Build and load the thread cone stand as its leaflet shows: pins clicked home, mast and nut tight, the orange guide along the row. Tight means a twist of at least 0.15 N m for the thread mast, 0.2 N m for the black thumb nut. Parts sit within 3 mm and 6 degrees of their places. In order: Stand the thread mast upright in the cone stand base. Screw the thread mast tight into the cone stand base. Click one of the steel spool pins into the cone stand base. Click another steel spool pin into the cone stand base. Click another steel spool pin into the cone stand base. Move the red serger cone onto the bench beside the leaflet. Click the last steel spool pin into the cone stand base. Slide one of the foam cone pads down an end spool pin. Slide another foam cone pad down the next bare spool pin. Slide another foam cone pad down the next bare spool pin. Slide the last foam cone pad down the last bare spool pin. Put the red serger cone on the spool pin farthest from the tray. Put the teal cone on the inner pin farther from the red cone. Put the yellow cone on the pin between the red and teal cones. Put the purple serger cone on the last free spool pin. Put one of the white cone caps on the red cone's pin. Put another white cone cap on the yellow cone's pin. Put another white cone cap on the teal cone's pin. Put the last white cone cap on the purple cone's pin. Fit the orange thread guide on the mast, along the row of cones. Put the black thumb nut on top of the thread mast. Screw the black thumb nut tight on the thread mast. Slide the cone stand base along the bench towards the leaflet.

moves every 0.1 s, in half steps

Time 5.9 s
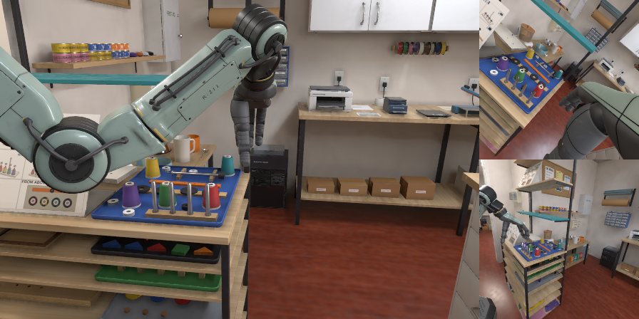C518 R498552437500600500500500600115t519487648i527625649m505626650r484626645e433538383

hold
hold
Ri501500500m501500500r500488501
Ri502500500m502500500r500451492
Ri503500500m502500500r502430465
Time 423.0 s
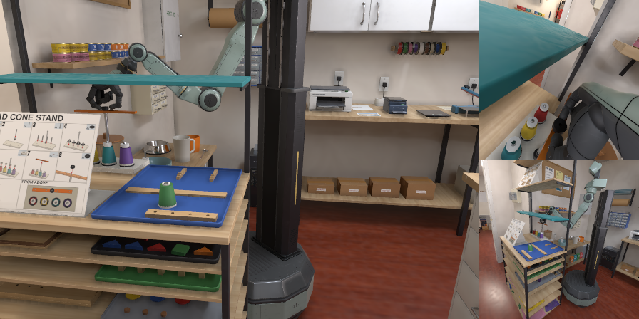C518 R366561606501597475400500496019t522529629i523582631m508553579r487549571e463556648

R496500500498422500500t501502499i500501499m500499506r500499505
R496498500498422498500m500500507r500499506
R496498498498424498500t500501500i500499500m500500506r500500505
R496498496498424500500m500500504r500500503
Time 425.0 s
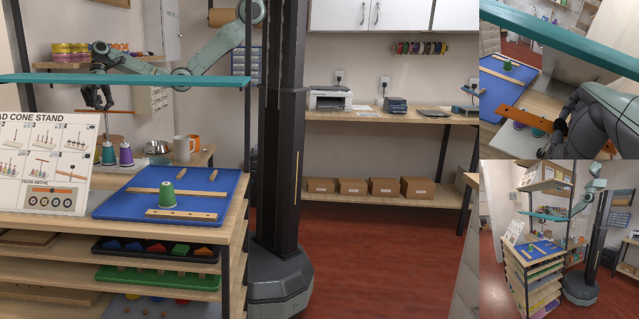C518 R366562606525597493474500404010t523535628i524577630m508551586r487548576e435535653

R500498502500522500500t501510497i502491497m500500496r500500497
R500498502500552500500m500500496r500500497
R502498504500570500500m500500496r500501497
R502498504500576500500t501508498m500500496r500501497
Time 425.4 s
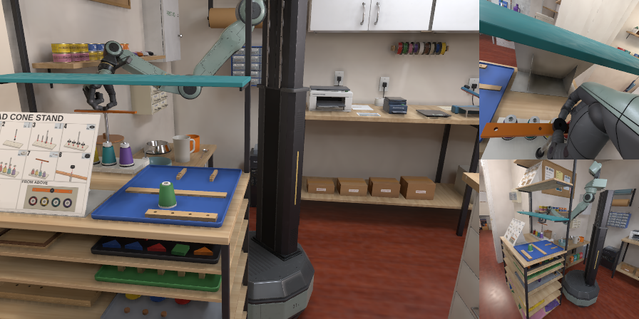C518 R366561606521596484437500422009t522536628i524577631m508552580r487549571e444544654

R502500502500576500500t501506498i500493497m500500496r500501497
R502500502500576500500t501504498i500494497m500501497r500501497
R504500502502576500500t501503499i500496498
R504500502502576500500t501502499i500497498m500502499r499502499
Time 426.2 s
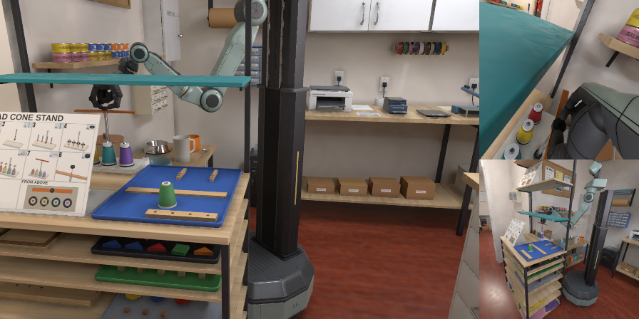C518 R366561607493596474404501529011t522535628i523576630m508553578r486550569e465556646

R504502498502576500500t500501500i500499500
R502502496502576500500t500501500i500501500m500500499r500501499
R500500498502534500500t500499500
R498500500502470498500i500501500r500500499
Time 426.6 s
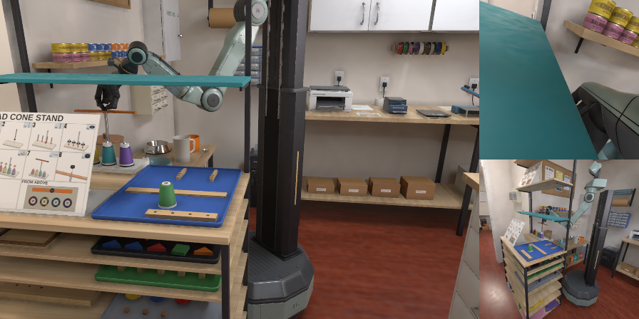C518 R366561606484596479420500560012t522534629i523578630m508553577r486552569e465555638

R496502502502434498500t501498500i500501500
R496502502502424500500t500498500i499502500
R496502502500422500500t499496500i499504500
R496502498500422498500
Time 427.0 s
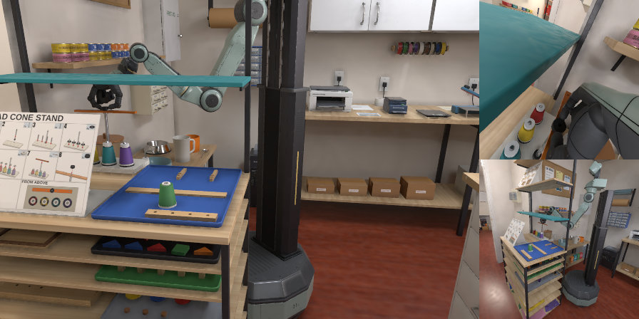C518 R366561607498597475400500507017t522531629i523581630m508553577r486551568e465556646

R496500498500422498500t500499500i500502500m500499505r500498505
R496500498498422500500m500500507r500497507
R496500500498422500500m500499508r500498508
R498500500498422498500m500500507r500499506
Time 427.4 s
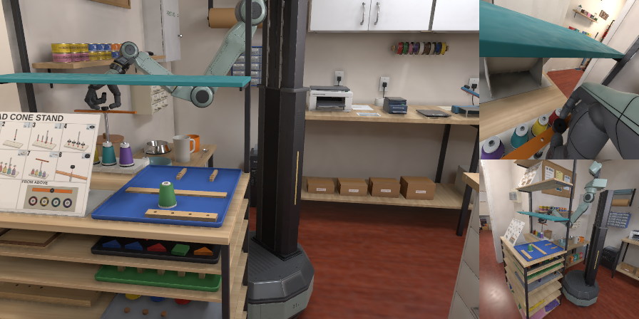C518 R366561606513597478413500450018t522530629i523582630m508552585r486548576e456553652

R498500498498422498500r500500504
R498500496498422500500m500501503r500500503
R498500496500422500500t500504500i500496500
R500498496500424498500t500505500i500495500
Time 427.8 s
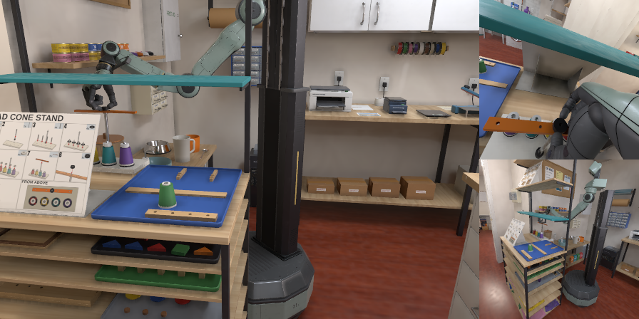C518 R366562606523597489456500410015t522532629i523580630m508553589r486548580e442542654

R500496498498460498500
R500498502498520500500t500498500i500500499
R502500504500562500500t501502498i501497498m500500499r500500498
R504498504500574500500t501506497i501493497m500499496r500500496
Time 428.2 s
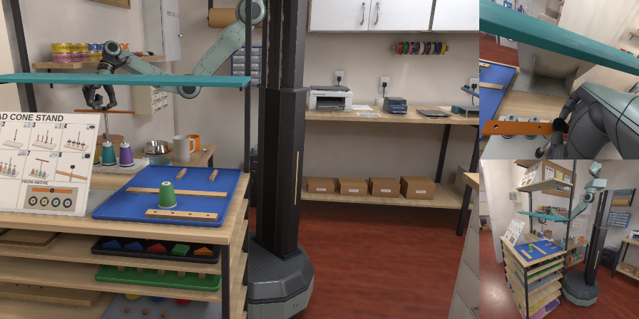C518 R366561607521597484440500420012t522534628i524577629m508553589r486548579e443543654

R504498502500576500500t501509497i501491497
R504500500500576500500m500500496r500500496
R504500502500578500500t501508498i502491497m500500496r500500497
R504502502500576500500m500500496r500500497
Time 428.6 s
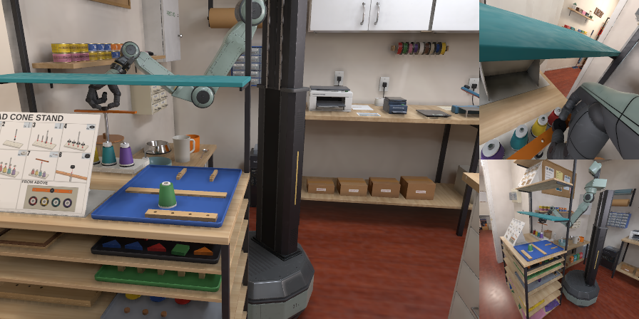C518 R366561607511596476408500461009t522536628i524576630m508552584r486548574e457553652

R504502500500576500500t501507498m500500496r500501497
R504502500502576500500t501505498i501493497m500500496r500501497
R504502498502576500500t500503499i500494498m500500496r500501497
R504502498502578500500t500502499i500496498r500501497
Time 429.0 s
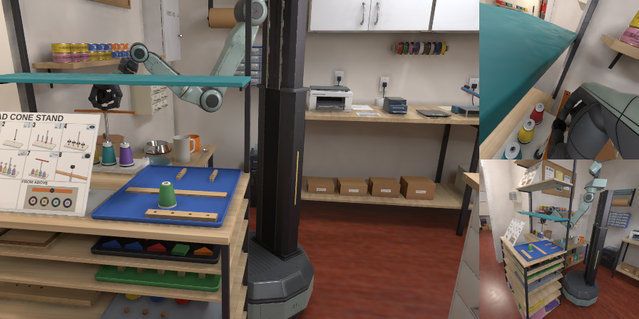C518 R366561607493596474403500526009t522536628i524576631m508552578r486550570e465556646

R504502498502578500500t500501500i500498499m500500499r500500499
R502502498502576500500i501500500m500500502r500500502
R502502498502546500500t500499500r500499502
R498502500502486500500i500501500
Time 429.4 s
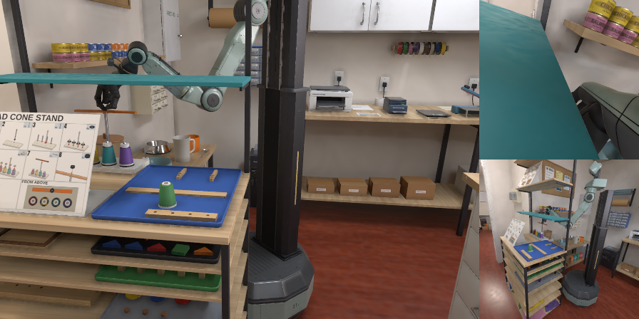C518 R366561606484596479421500561010t522535628i524577631m508552579r486549571e465554638

R496502502502440498500t501498500
R496500504502424498500i500501499
R496500502500422500500t500496500i500504499
R496500498500422500500t499496500i500504500
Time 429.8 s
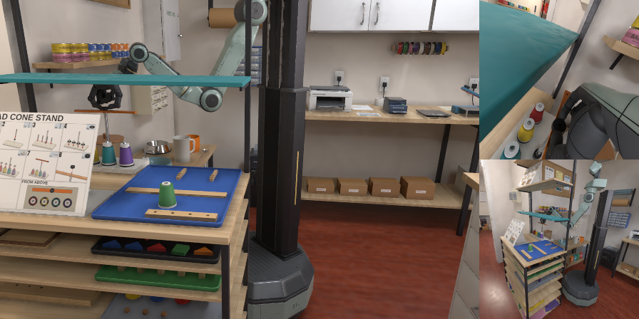C518 R366561607496597475401500517014t523533628i524579630m508552579r486549571e464556646

R496500498500422500500
R496500498498422500500t499500500i499501500m500500505r500500504
R496500500498422500500m500500507r500499506
R496498500498422500500m500500507r500500506
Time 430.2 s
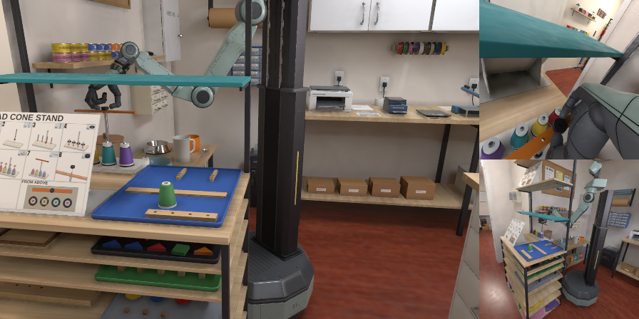C518 R366562606510597478409500459017t522531628i523582630m508552584r486549575e457553652

R496498498498422498500m500500505r500500504
R498500496498424498500r500500503
R498498496498424500500
R498498496500424500500t500500501
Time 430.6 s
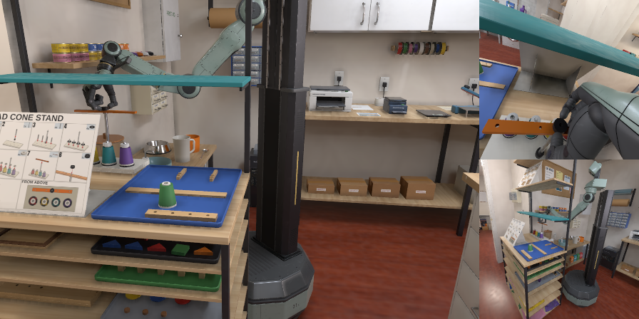C518 R366562606522597488454500411017t522531628i523582630m508552589r486548579e443543654

R500498498500438498500m500500501
R500498498498468498500
hold
hold
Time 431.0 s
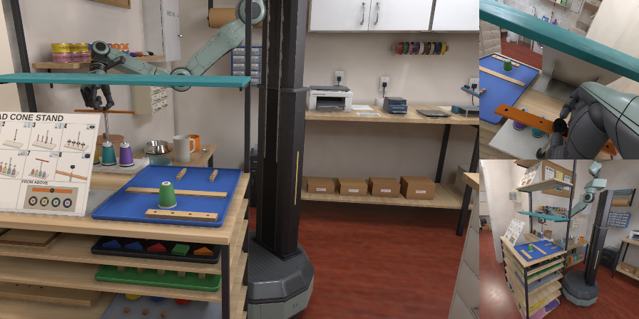C518 R366562606525596493474500403017t522531629i523582630m508552590r486548580e435535653

R502498500500500500500
R500500500t500503500i500497500
Rt500505500i500495500
hold
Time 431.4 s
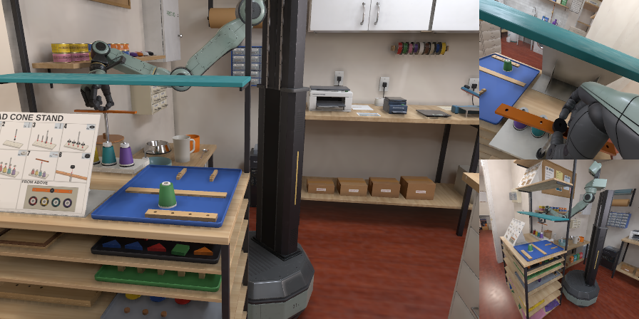C518 R366561606525596493474500403013t522534629i523579630m508552590r486548580e435535653

Rt500501499i500499499m500500499
Rt501504498i501497498m500500497r500500497
Rt501508496i501493496m500499496
R500500500500512500500i501492497m500500496r500500496
R500498502500540500500t501509497i502491497m500500496r500500497
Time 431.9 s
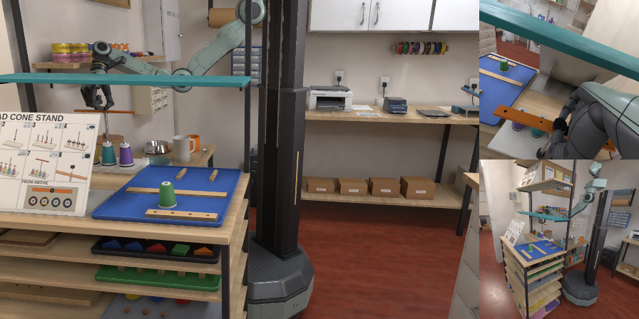C518 R366562606525596491466500406010t522535628i524577629m508552585r486548576e436536653

R502498504500564500500m500500496r500500497
R502498504500574502500t501510497m500500496r500501497
R502500502500576500500i501491497m500500496r500501497
R504500502500576500500t502508497i501492497m500500496r500501497
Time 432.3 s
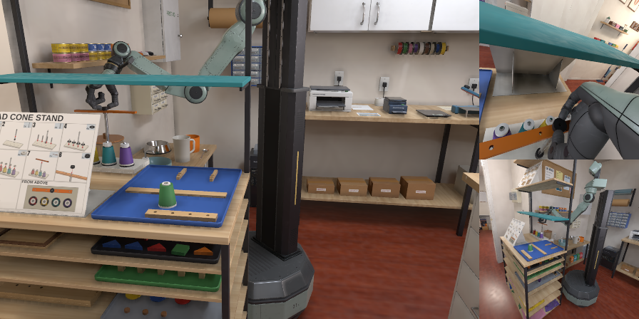C518 R366561606516596479421500439009t521536628i524577630m508552580r486549572e450548654

R502500502502576500500i500493497m500500497r500501497
R502500500502576500500t502506498i500494498m500501497r500501497
R504500500502576500500t502505498i501495498
R504500500502576500500i501496498m500502499r500501498
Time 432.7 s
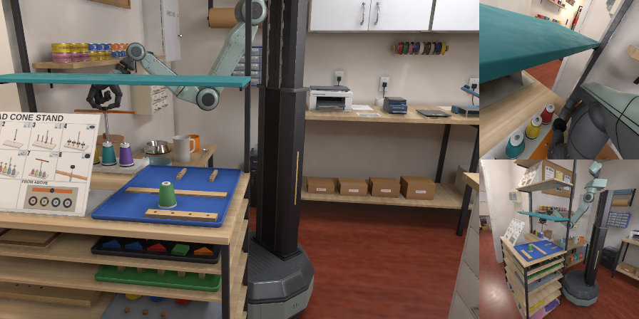C518 R366561607502596473400501494010t522536629i524577631m508553576r486551568e461555650

R502500500502576500500t501504498m500501499
R502500500502576500500t501504499i500497499r500501499
R502500500502576500500t501503499i500498499
R502500498502576500500t500501500i500499500
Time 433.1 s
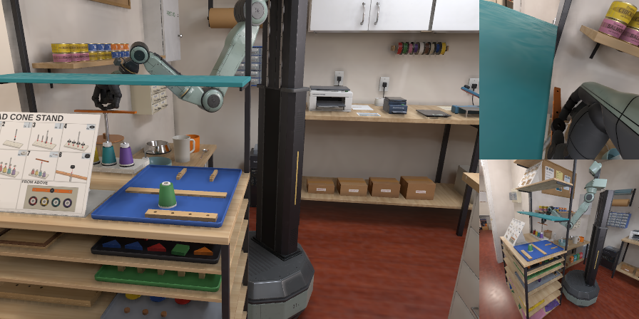C518 R366561607489596475410501544011t521535629i524576630m508554576r486552567e465556642

R502500496504556500500t501500500i500501500m500500501r500499501
R498500498504498500500t501499500i500502500
R496502500502446498500
R496502504502426498500t500498500i500502500
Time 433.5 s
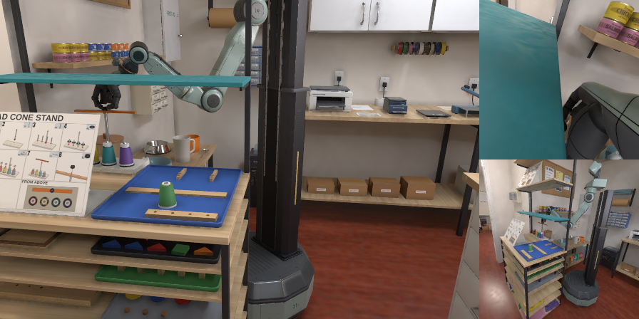C518 R366561606487597477412500548013t522534629i524578630m508554576r486551568e465556641

R496500504500422500500t500495501i500503500
R496502500500422500500i500503500
R496502498500422500500t500498500m500499501r500500501
R496500498500422500500i499501500m500499506r500499506
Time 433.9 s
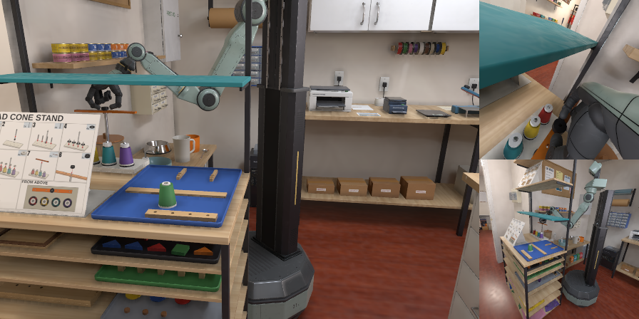C518 R366561606504597475401500484019t522530629i524582630m508553577r486551569e462556649

R496500500498422498500m500498509r500498507
R496500500498420498500m500499509r500498508
R498500498498422500500m500500506r500499505
R498500496498422500500m500501504r500500504
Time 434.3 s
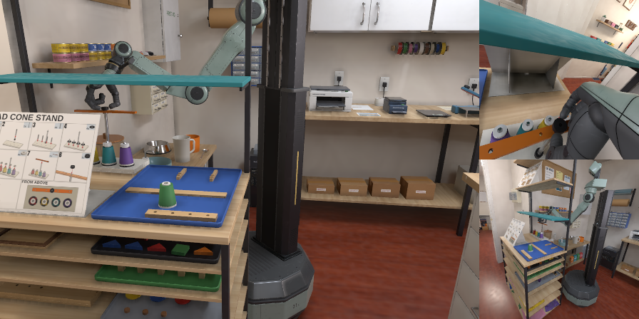C518 R366562606518597482428500431018t522530629i523582630m508552588r486548578e451549653

R498500496500422498500t500503500i500498500
R498498498500424498500t500505499i500495500
R500498498498440500500
R500498500498494500500t500503500i500497500
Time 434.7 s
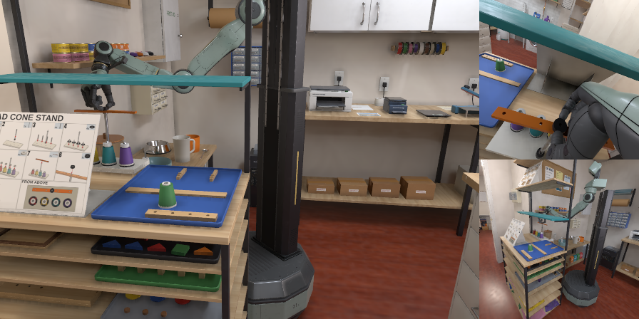C518 R366562606524597491466500406012t522534629i523578630m508552589r486549580e437538653

R502498502500548500500t500499499i500499499
R504498504500572500500t501503498i501495498m500500497r500500497
R504500504500576500500t501507497i501492496m500500496
R502500502500576500500t501508497i502491496r500500496
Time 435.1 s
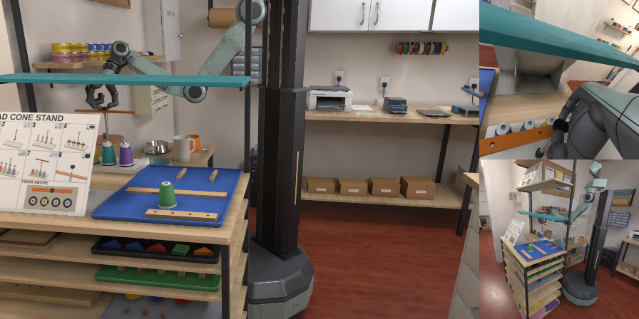C518 R366561606517596480423500437010t522536627i523577630m508553586r486549577e449548654

R502500502500576500500t501508498i502490496m500500496r500500497
R502500504500578500500m500500496r500500497
R504500502502576500500t501507498m500500496r500501497
R504502502502576500500t501506498i501492496m500500496r500501497
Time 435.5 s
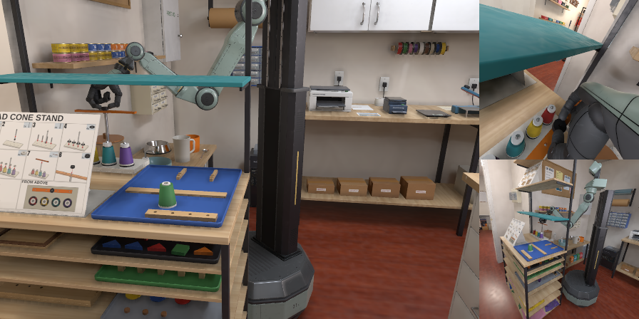C518 R366561606503596474400501491010t521536628i524577631m508553581r486549573e461555650

R504502502502576502500t501504499i500493497m500500496r500501497
R504502500502576502500t502503499i500495497m500500497r500501497
R502502500502578500500t502502499i501496498
R502504498502578498500t501501500i501499500m500500501r500500501
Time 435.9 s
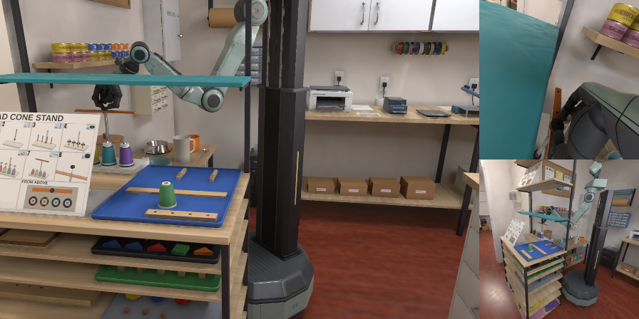C518 R366561607487596477412500548009t521536628i524575630m508553578r486550569e465556643

R500502494502566500500t500500499i500502501m500500502r500499502
R496504494502510500500t501499500
R494504496502452498500t501498500i499502500
R496502502502426498500i500502500
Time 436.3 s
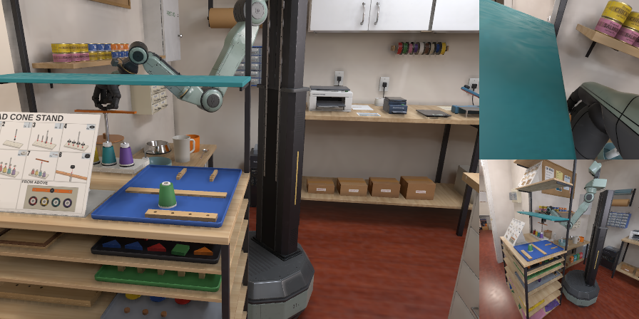C518 R366561606489597477410500544012t521534628i523578631m508553580r486549571e465555641

R496500504500422500500t500496501i500504500
R496500502498422500500t500496501
R496500498498422500500t500496500
R496500498498422500500t500499500m500500505r500499504
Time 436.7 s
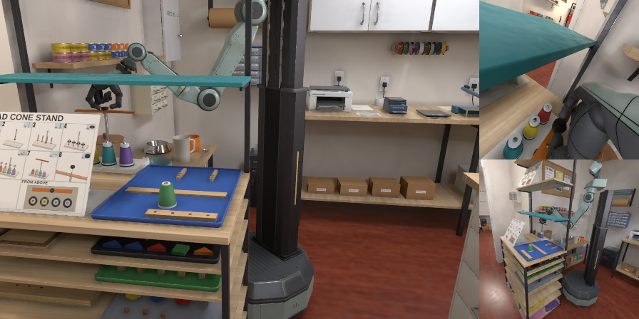C518 R366562606504597475401500486019t521530628i524582631m508553580r486549572e462556649

R496500498498422500500t501501500i499501500m500500507r500499506
R496498498498422500500i499500500m500500507r500499506
R498498498498422498500m500500505r500500504
R498498496498422498500
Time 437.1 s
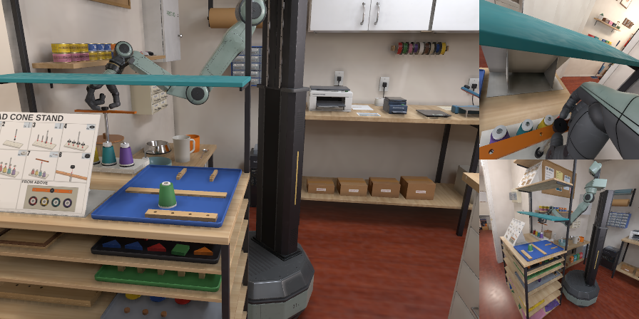C518 R366562606518597481426501433017t522531628i523582631m508552588r486548579e451550653

R496498496498422500500
R498498498498424500500
R500496498500428500500
R500496498500454500500r500500501
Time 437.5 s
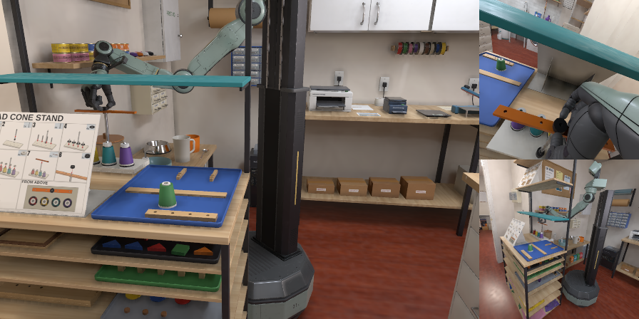C518 R366562606524597492467501406017t522531628i523582631m508552589r486548579e437537653

hold
Rm499500501
R500498500498500500500
Rt500499500
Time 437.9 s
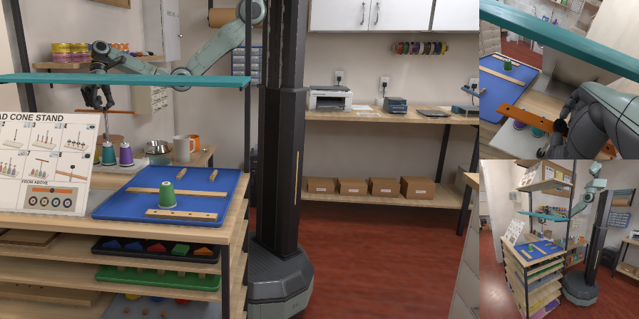C518 R366561606525597493474500403017t522531628i523582631m508552590r486548580e435535653

hold
R500498500i500501499
R502490500500502500500t500498500i500502499
R502482500502506502500i500502500
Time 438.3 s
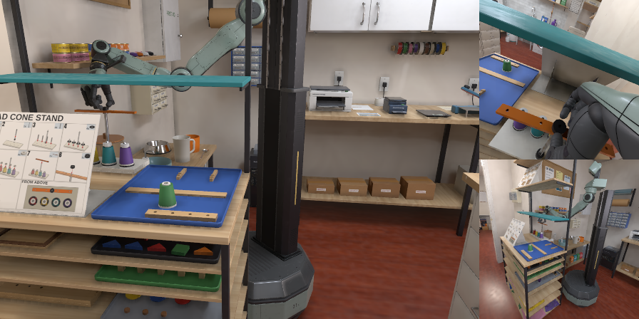C518 R366560606525597493473500404019t522530628i523583630m507552590r486548580e435535653

R502484500504516504500
R502490500505528508500
R504494502507540511500
R506492502509548515500
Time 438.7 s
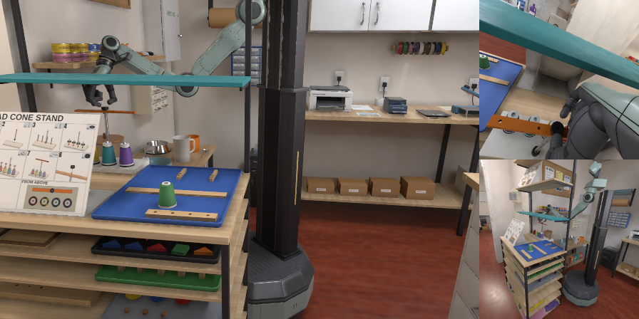C518 R366558606518598492454501411020t522529628i523584630m507552590r486548580e441541652

R506492500509548515500
R504492500509544513500
R502494500509534509500
R502498500507522507500
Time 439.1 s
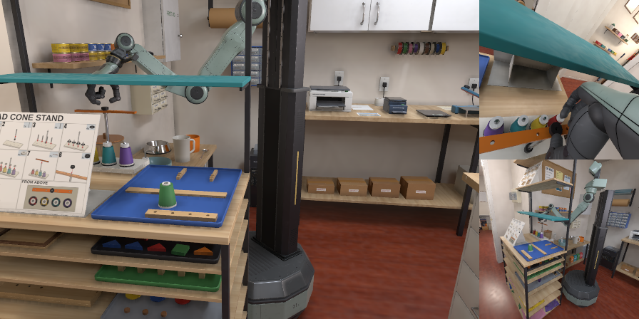C518 R366556607505600495426501433020t522529628i523584630m507552590r486548580e450548650

R500500500502512504500
R500500500
hold
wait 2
Rt501498504i500503505m500500503
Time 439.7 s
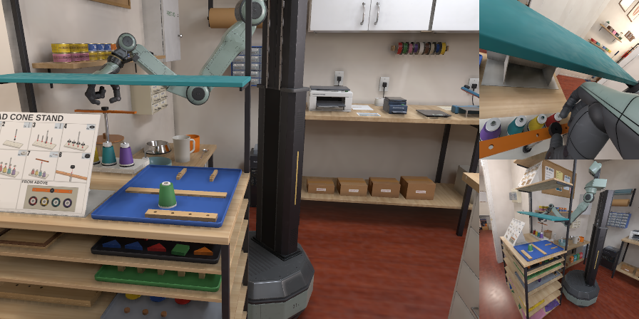C518 R366556607504600496424500435020t522529628i523584630m507552590r486548580e452549649

Rt501488514i500516516m499505523
Rt501474519i503530518m499530549
Rt500465514i506532511m500557552
Rt499473505i506519503m501558532
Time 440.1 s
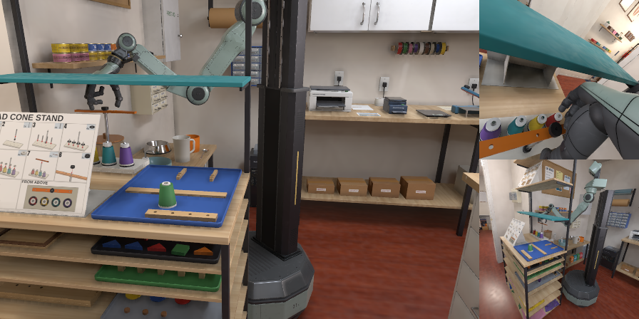C518 R366556607504600496424500435077t523503648i525615650m506581640r486548580e452549649

Rt497486500i505509500m502543510
Rt497494499i503504500m501522501
hold
Rt499502501i501497501m500498500
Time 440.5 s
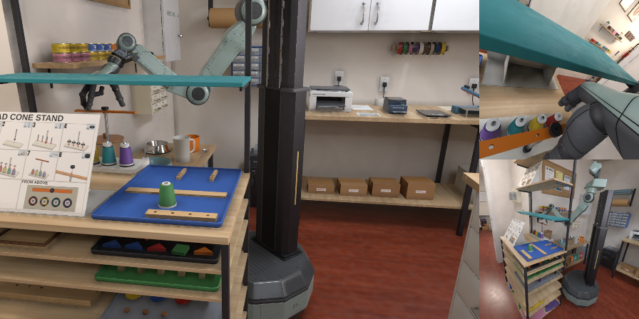C518 R366556607504600496424500435115t520488648i530625649m508624650r486548580e452549649

Rt500506501i500493501m500492500
R500502500t500509501i500491500m500489500
Rt500511501i500492499m500490500
Rt500508500m500490500
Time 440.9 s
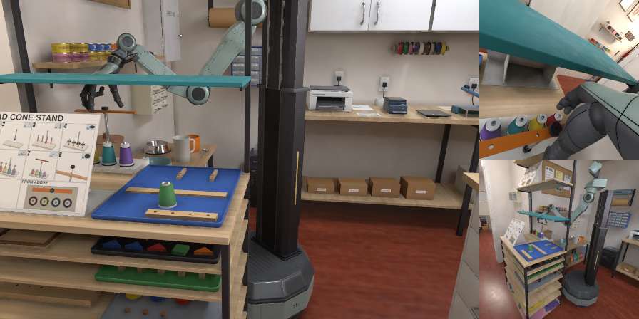C518 R366556607504600496424500435102t520494649i530614652m508615650r486548580e452549649

Rt500506500i500495499m500490500
Rt500503498i500493500m500489500
Rt499503498i500491500m500489500
Rt499506500i500490500m500489500
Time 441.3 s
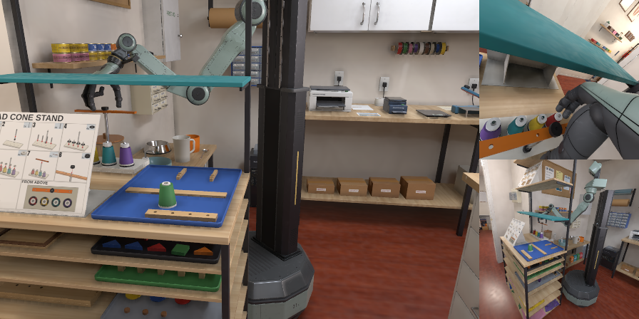C518 R366556607504600496424500435080t520503649i531605650m508600650r486548580e452549649

Rt500508500i500489500m500489500
Rt500510500i500489500m500489500
Rt500510500i500489500m500494500
Rt500511500i500489500m500495500
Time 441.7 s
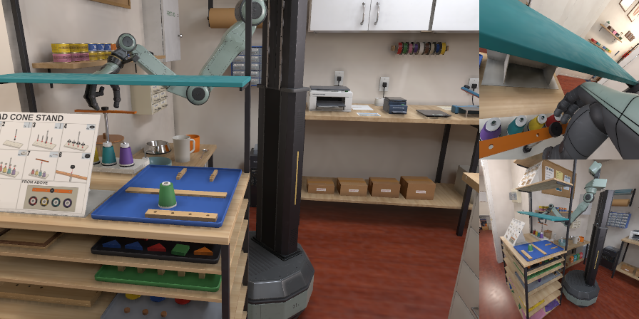C518 R366556607504600496424500435055t519514649i531590650m508587650r486548580e452549649

Rt500511500i500495500m500496500
Rt500511500i500496500
Rt500501499i500497499m500497499
Rt501505499i500495499m500496499r500500498
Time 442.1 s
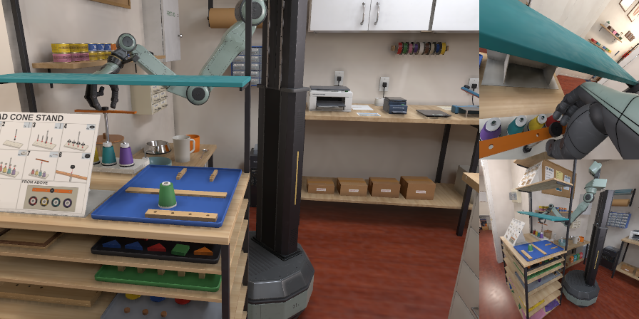C518 R366556607504600496424500435038t519526649i531583650m508583650r486548580e452549649

Rt500502500i501500500m501500500r501500500
Rt500502500i500501500m501500500
Rt500508499i499497500m500498499r500500498
Rt500501500i500501500m500501500r499500500
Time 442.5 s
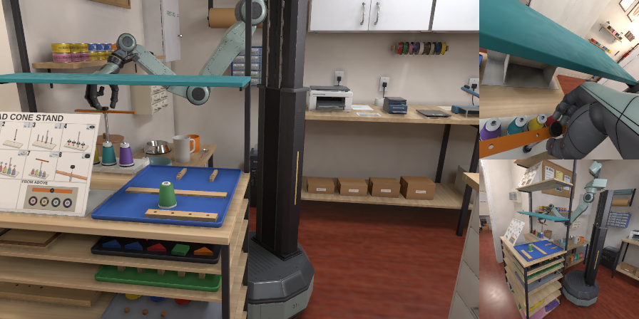C518 R366556607504600496424500435033t520529648i530581650m509581649r487548579e452549649

Rr500500501
Rm500503501
hold
hold
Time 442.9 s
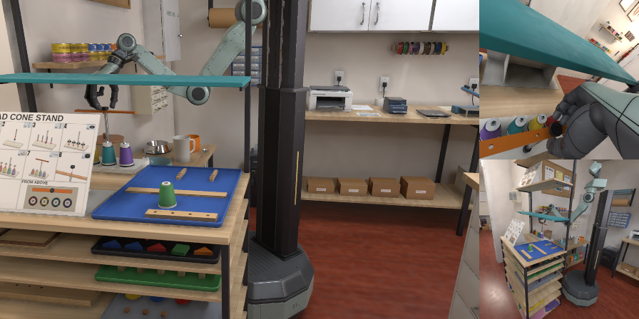C518 R366556607504600496424500435035t520529648i531583650m508583650r487548580e452549649

R499502492t500503500i500498500m500497500
R499502486t500505500i500496500m500495500
R499500490i500496500m500495500
Rt500499500i500496500m500495500
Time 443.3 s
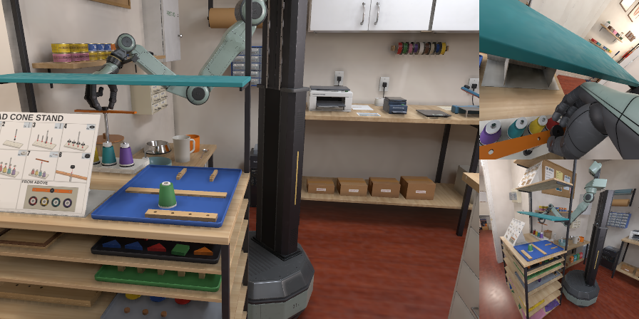C518 R366557605504600496424500435028t520532649i531579650m508578650r487548580e452549648

Ri500496500m500495500
Ri500496500m500495500
Ri500496500m500495500
R500500500500502500500i500496500m500495500
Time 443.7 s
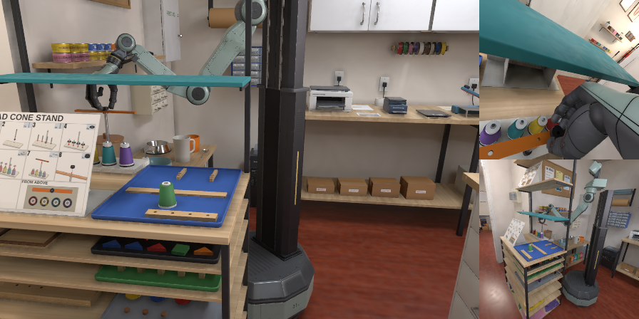C518 R366556605504600496424500435025t520530649i531574650m508573650r487548580e452549648

R500500500500514500500i500496500m500500499
R502500500500526500500i500496500m500500499
R502500500500530500500i500495500
R502498500500530502500i500495500
